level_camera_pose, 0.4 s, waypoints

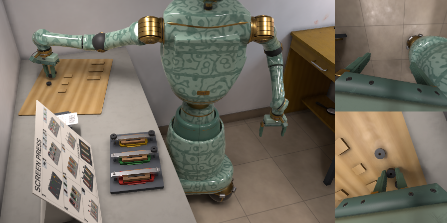R -612 910 1482, 0 100 0, -97 0 24, 24. L 572 1217 1361, 0 100 -1, -100 0 -2, 110. Base. Camera 1744, 0 61 79, 100 0 0
R347727621500600500403500524024 L643804590500600499400500498110 B500500500

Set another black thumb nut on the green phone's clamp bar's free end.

R354718614499600500400499508018
